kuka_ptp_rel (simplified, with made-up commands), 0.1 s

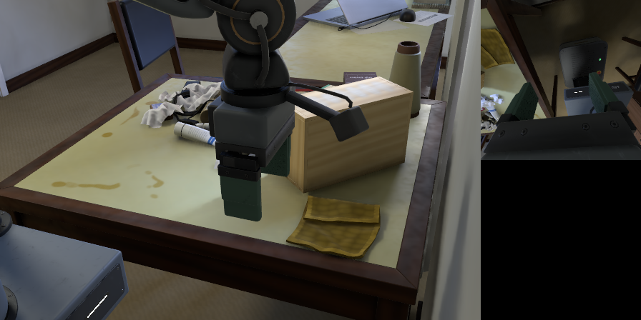R joints -26 5 111 0 64 26, 403 170 962, 0 0 -100, 0 -100 0, 83. Torso joints 393. Camera 578 -276 1256, -35 80 -48, 92 38 -4

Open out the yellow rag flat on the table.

PTP_REL {A1 -2.92, A2 2.45, A3 -1.83, A4 -0.06, A5 -0.54, A6 3.44}
GRIP(77.0)
